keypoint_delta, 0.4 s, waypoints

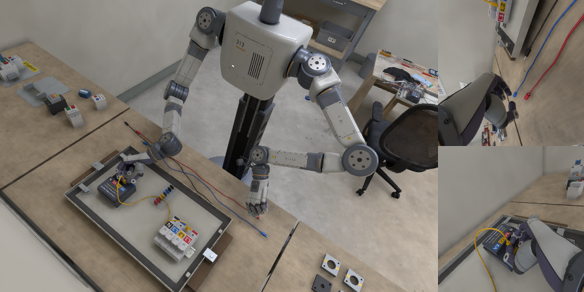R -233 875 518, -28 62 -73, -95 -6 31, 0, tips 20 36 106, 19 55 109, 6 45 62, -10 43 56, -22 42 51. L 285 895 443, 50 79 -36, 59 1 81, 6, tips 18 -32 106, 18 -62 108, 6 -43 74, -10 -40 66, -21 -39 60. Base. Camera 942, 11 76 64, 99 -14 0

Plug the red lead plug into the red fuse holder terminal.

R501512498501503501500503501t502523483i505477481m500499501r500499500l501500500 L499501499503499503498499496t500500500i500500500m500500500r500500500l500500500 B500500500
